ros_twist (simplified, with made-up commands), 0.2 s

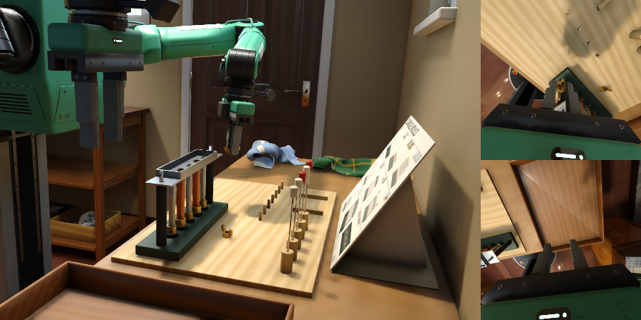R 485 -476 294, 0 0 -100, -6 -100 0, 34. L 469 112 167, -6 -5 -100, 61 -79 0, 17. Base. Camera 778 -922 387, -26 94 -22, 96 28 4

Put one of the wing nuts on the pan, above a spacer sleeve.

right_twist: {linear: {x: 0.000, y: 0.000, z: 0.000}, angular: {x: 0.00, y: 0.00, z: 0.00}}
right_gripper: {position: 0.034}
left_twist: {linear: {x: -0.067, y: -0.081, z: 0.120}, angular: {x: 0.01, y: 0.00, z: 1.24}}
left_gripper: {position: 0.000}
cmd_vel: {linear: {x: 0.000, y: 0.000}, angular: {z: 0.00}}
